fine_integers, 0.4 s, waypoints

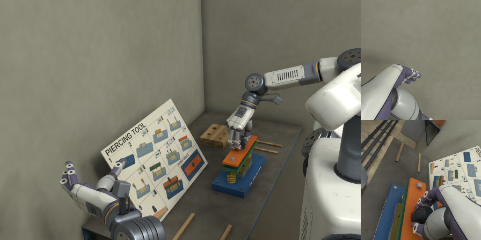R 314 -494 955, 0 0 -100, 55 84 0, 22, tips 16 29 124, 24 66 125, 6 66 125, -10 40 61, -21 40 55. L 586 46 1196, 28 -95 13, -96 -28 2, 96, tips 15 12 123, 21 -106 124, 4 -106 125, -13 -107 122, -28 -104 102. Base. Camera 218 643 1632, 24 -86 -45, -97 -24 -6
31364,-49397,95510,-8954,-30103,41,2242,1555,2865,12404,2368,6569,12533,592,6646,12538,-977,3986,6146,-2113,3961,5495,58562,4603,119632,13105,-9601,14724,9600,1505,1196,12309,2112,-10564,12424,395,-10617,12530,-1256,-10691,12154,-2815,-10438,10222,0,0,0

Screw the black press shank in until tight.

31333,-49313,95593,-19970,-24244,104,788,1655,4747,11813,2267,5407,12238,593,5340,12036,-976,4034,5822,-2130,4069,5239,58615,4614,119598,13115,-9589,14725,9600,1503,1196,12310,2112,-10563,12425,394,-10616,12531,-1257,-10692,12153,-2816,-10437,10222,3,-5,2
